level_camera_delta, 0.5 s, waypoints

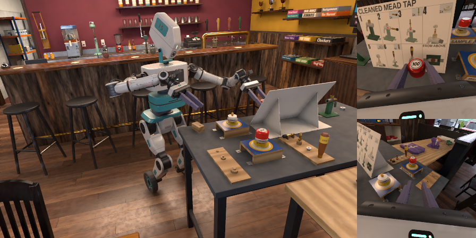R 81 411 1070, 68 50 -53, -61 0 -79, 34. L 512 499 1304, 41 55 -73, -87 1 -48, 58. Base. Camera 618, -2 41 91, 100 6 0

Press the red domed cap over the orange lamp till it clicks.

R500500500 L314467434505514503490 B500500500
